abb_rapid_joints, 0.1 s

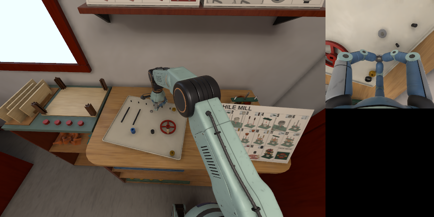R joints -25 56 59 -3 58 35, 593 275 50, 2 0 -100, 99 -16 2, 16, tips 0 -17 132, 13 7 132, -13 7 133. Torso joints 304. Base. Camera 47 215 701, 63 3 -77, 5 -100 0
MoveAbsJ [-24.5,56.5,59.2,-3.1,58.2,35.2], vmax, fine, tool0;
g_MoveTo 15.6;
Set_thumb [0.0,-17.4,132.2];
Set_index [13.1,7.2,132.2];
Set_middle [-13.1,7.4,132.6];
Set_torso [304.1];
Set_base [0.0,0.0,0.0];

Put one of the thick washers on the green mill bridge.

MoveAbsJ [-21.6,49.8,66.2,-2.5,58.2,27.5], vmax, fine, tool0;
g_MoveTo 0.6;
Set_thumb [0.0,-15.2,131.0];
Set_index [8.1,5.2,129.4];
Set_middle [-8.6,4.8,129.7];
Set_base [0.0,0.1,0.0];
